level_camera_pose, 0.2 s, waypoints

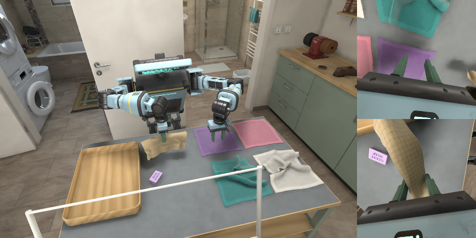R -115 755 845, 0 100 -1, -20 1 98, 43. L 185 777 847, 0 100 1, -98 1 -19, 44. Base. Camera 910, -3 60 80, 100 4 0
R471689461500600499480501598043 L546694462500600501402501481044 B500500500

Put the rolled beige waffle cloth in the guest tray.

R466687460500600499481501598039
